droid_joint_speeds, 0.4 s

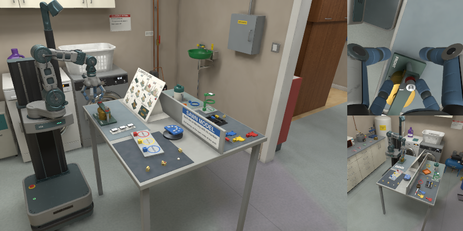R joints -33 -63 -12 125 -1 68 32, 170 346 1007, 0 0 -100, 43 90 -1, 69, tips 0 -46 157, 46 0 157, 0 41 156, -46 0 158. Torso joints 569. Base. Camera 1819 -76 1667, -75 50 -44, 54 84 3

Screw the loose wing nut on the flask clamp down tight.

[0.10, 0.15, 0.19, -0.17, 0.00, -0.01, -0.35, 0.53, 0.000, 0.000, 0.000, 0.000, 0.000, 0.000, 0.000, 0.008, 0.002, 0.000, 0.000, 0.000, 0.000, 0.000, 0.000, 0.000]
